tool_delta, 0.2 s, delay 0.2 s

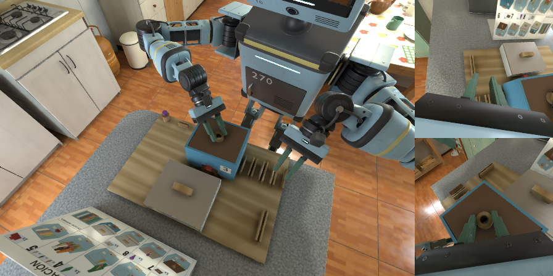R 28 583 393, 40 71 -58, -82 0 -57, 34. L 201 532 233, -46 74 -48, -73 0 69, 26. Base. Camera 743, -2 84 55, 100 2 0

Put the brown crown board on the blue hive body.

R500500500500500500516 L501500500 B500500500
